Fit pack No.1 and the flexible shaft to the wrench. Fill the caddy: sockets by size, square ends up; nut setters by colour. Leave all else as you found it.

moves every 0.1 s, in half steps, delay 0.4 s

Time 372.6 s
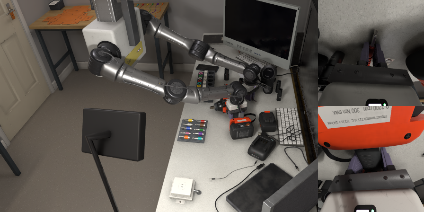C539 R573770547500600500402500481046e495705531 L602774591500600500420500440013e535710634

L500450500
L501424502e514490533
L500406500e517482533
L500392500e520476527
L498390501e519472520
L491392502501504502500e517472520
L480394504501512502500
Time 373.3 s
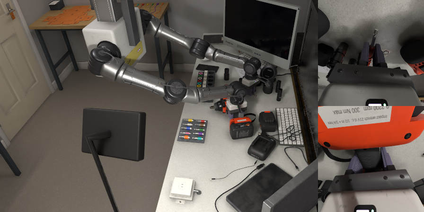C539 R573770547500600500402500481046e495705531 L602762591500600500420500440013e536710639

L461410512501522502500
L445426515500532500500
L434450518501536502500
L432466518501538502500e494514546
L432476518500540503500e497508552
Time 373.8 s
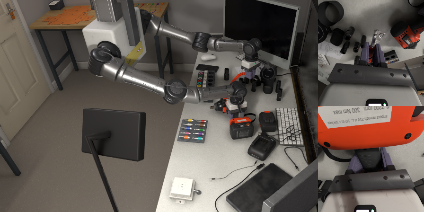C539 R573770547500600500402500481046e495705531 L599733592501600500417500444013e540704646

L430480519500540503500e500496557
L430484519501540502500e500490557
L430484519501540502500e501486551
L430484516500538503500e500486547
L430482516500538503500e503478547
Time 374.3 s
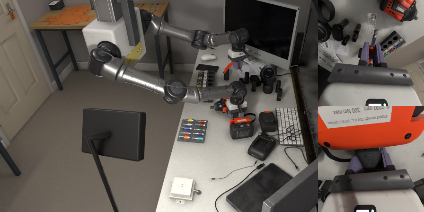C539 R573770547500600500402500481046e495705531 L582721597501600500403501475013e540706659

L432482518498540501500e505466550
L432482518500540500500e507458549
L432482518501540502500e507452543
L433482516500538503500e506452539
L442484514500532503500e506454532
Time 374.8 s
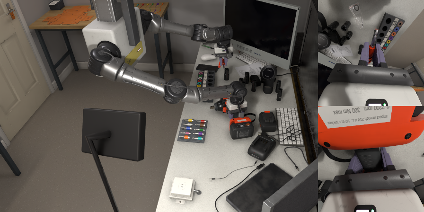C539 R573770547500600500402500481046e495705531 L563717602501600500401501511013e540702673

L455488511500528503500e505458525
L474492506501530502500e507454518
L490498500500538500500e507454515
L499500498500552500500e505468506
L500500500500566500500
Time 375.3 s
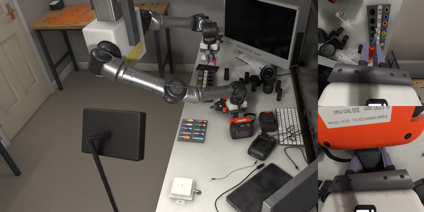C539 R573770547500600500402500481046e495705531 L546712606501600500410500543013e542690684

L502500499500580500500
L502500499500590500500
L500500500500594500500
L500500500500596500500
L500498500500596500500
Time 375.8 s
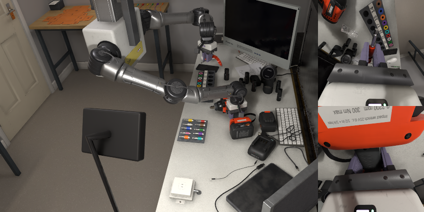C539 R573770547500600500402500481046e495705531 L544711607500600500439500580013e543682687

L500498500500596500500
L500500500500596500500e501488502
L500500500500596500500
L502498499500596500500
L499500498500596500500
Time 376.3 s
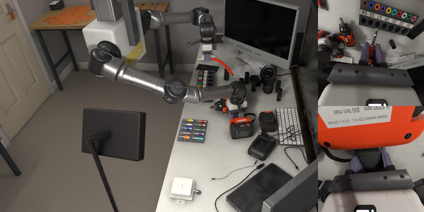C539 R573770547500600500402500481046e495705531 L544711607500600500522500597013e543681687

L499500498500596500500
L500500500500596500500
L500500500500588500500
L500500500499578498500
L499500498499564498500
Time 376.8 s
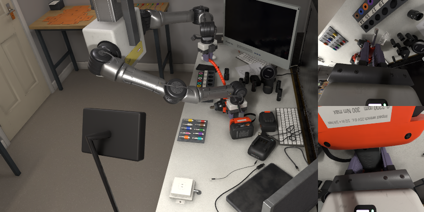C539 R573770547500600500402500481046e495705531 L544711607500600500590500544013e543679687

L499500496500550500500e502494499
L492508481498538501500
L485516463497530503500
L478524445495530504500
L473526436494534502500
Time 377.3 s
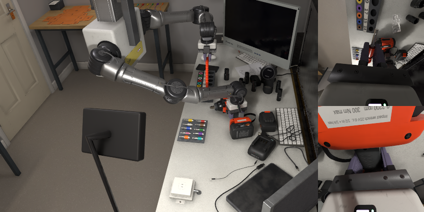C539 R573770547500600500402500481046e495705531 L544712607500600500597500474013e543679688

L472528435494536502500
L472530435494536505500
L473532436494536505500
L476536439494536502500
L477542444494536502500
